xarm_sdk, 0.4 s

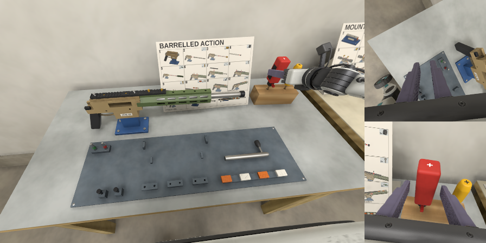R 669 -475 975, 88 -6 -46, -7 -100 0, 66. L 351 400 1064, 31 0 -95, 89 -34 29, 22. Base. Head -6 51. Camera 146 -8 1345, 63 -6 -78, -10 -99 0
right.set_servo_cartesian([669.3, -475.0, 974.8, -179.8, -62.3, -3.9])
right.set_gripper_position(440)
left.set_servo_cartesian([351.4, 399.5, 1064.3, 162.8, -6.1, 70.8])
left.set_gripper_position(147)
base.move(0.0, 0.0, 0.0)
head.move(-5.9, 50.9)

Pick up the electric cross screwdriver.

right.set_servo_cartesian([686.4, -476.4, 966.6, -180.0, -62.4, -3.9])
left.set_servo_cartesian([351.3, 399.6, 1064.2, 162.8, -6.1, 70.8])
